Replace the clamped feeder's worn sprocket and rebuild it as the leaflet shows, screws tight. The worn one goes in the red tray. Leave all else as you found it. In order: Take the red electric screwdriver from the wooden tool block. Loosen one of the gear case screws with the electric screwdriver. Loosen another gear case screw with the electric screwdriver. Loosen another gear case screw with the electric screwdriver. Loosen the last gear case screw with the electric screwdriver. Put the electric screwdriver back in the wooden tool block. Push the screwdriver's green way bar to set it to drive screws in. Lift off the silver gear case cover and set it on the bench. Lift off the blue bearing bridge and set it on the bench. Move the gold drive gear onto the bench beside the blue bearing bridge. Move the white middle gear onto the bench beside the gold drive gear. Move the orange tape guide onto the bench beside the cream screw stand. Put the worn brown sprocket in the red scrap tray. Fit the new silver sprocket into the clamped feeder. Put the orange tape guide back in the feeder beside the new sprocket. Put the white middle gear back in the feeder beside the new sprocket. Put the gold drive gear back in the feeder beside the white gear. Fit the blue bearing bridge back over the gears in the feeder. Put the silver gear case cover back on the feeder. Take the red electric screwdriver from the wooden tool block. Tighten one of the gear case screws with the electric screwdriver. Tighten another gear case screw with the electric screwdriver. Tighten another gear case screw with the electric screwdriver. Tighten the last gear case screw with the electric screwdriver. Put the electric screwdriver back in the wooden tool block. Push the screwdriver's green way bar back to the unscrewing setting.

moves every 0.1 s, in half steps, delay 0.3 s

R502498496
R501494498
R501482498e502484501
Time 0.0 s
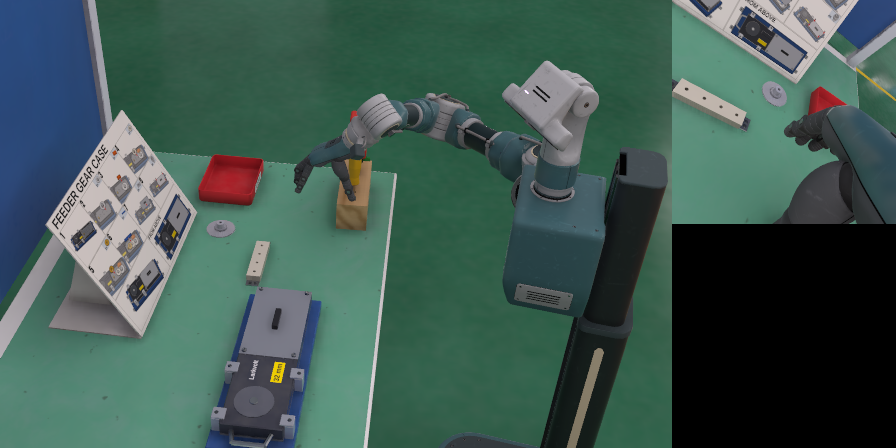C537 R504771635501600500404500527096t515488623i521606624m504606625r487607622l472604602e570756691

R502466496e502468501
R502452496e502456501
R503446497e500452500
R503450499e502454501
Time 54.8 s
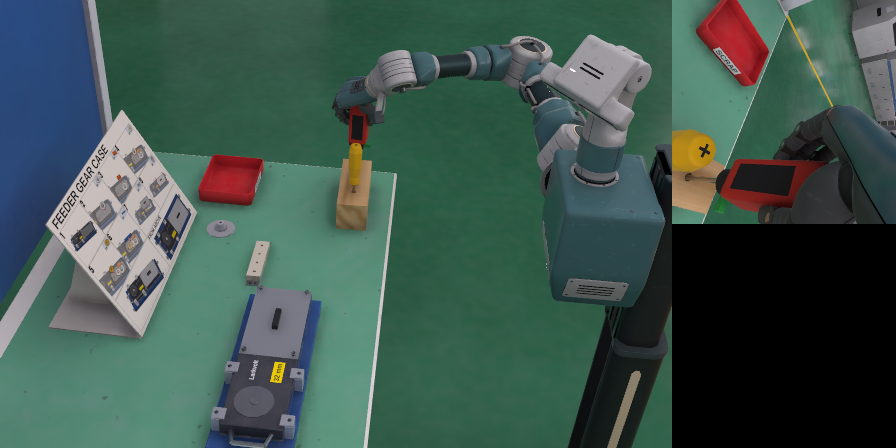C537 R521756683516588546405502530036t515518624i521569625m505570625r488572621l473567609e613718686

R503514497t499526494i500486497m500492498r500497500l500499500
R502508496t500509499i500495499m500497499r500499500
Rt500499500i500501500m500501500r500501500l500501500
Rt500499500l501502500
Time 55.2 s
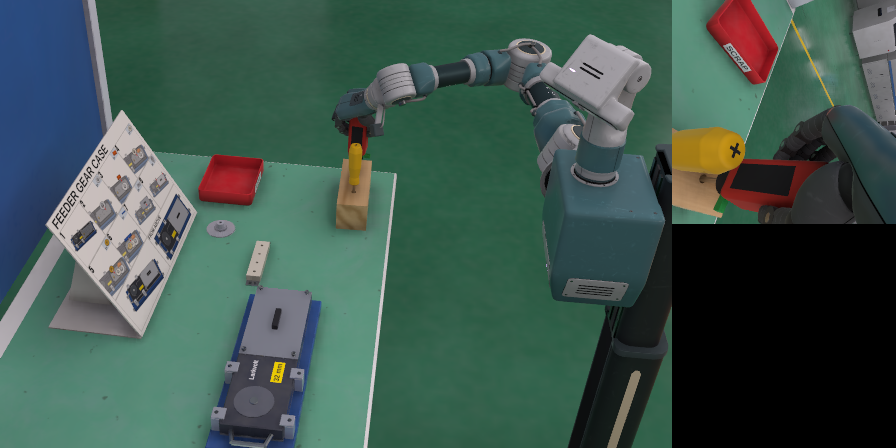C537 R521763683516588546405502530036t515518624i521569625m505570625r488572621l473567609e613719686

Rt499499500i500502500m500502500r500502500l501503500
Rt499499500i500502500m500502500r500503500l500503500
Rt499496500i500507500m500505500r500506500l500507500
Rt500493500i500512500m500511500r500511500l500514500
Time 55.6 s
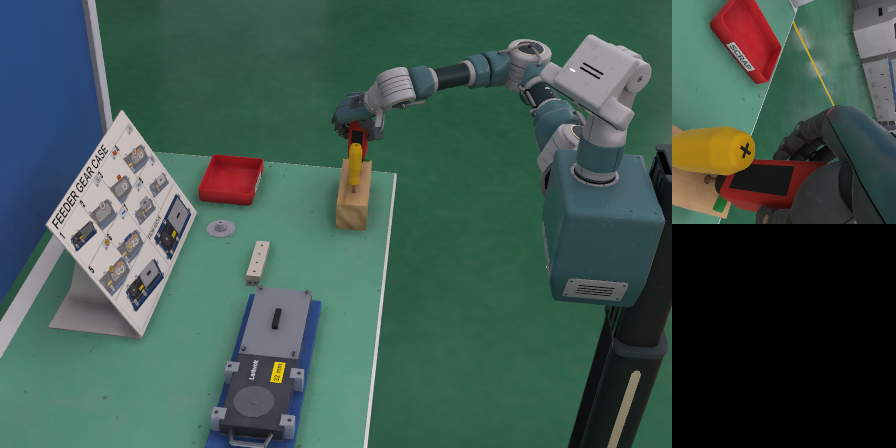C537 R521764683516588546405502530040t516516625i521571626m505572625r488573621l472568609e613720686

Rt500493500i500512500m500511500r500511500l500514500
Rr500507500
Rt500499500m499503500
Rl500503500
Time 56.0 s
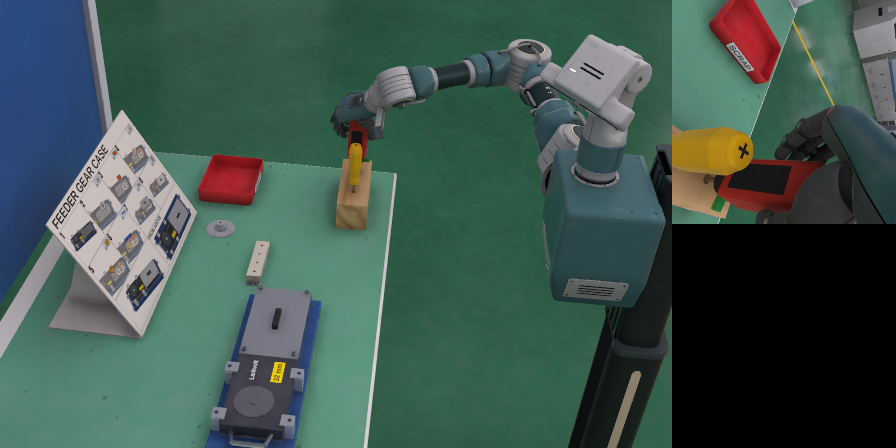C537 R521764683516588546405502530051t515512625i521578626m505577625r488579622l473576610e613720686

hold
hold
R503476499498498504500
R503452499495498507500
R505428498494498508500
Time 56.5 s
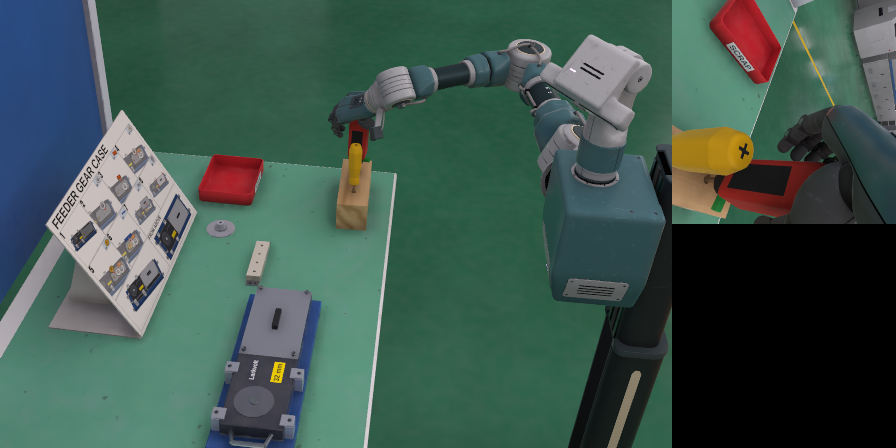C537 R521764683516588545405502530062t515508625i521585626m504585625r488586622l472588610e613720686

R507416499495498511500
R520426498493498516500
R539448495489496521500
R559474495487496525500
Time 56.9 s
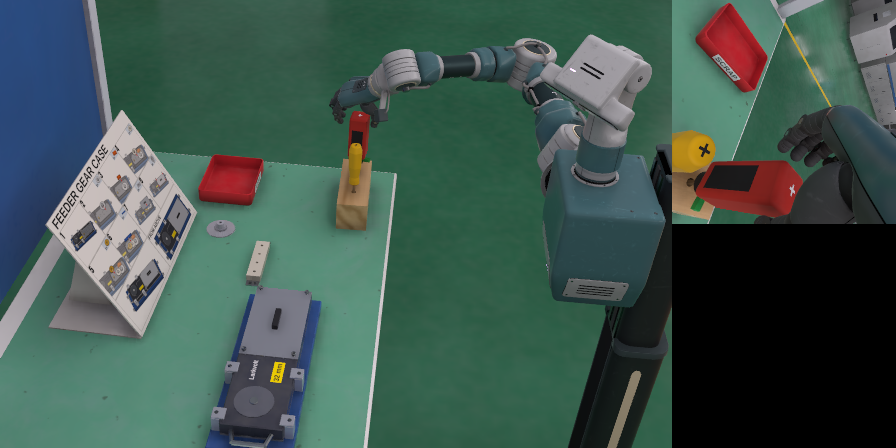C537 R521752683511590543404498528062t515508625i521585626m504585625r488586622l472588610e616719686

R572492494485496529500e606568487
R579502493482494531500
R578508492482494531500
R567518497485494530500
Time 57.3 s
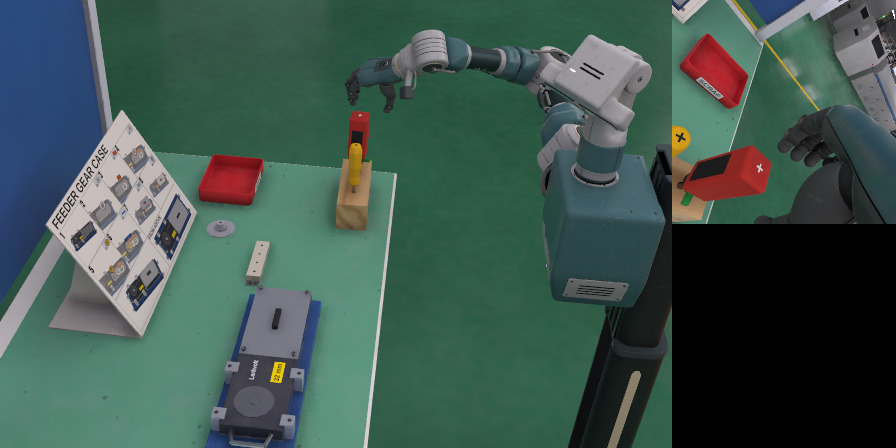C537 R530744683495593535405484527062t515508625i521585626m504585625r488586622l472588610e628724686

R552530496485494529500e591580442
R531550498489496521500e572566446
R513566499492498514500e552546455
R497574501493498510500e539524467
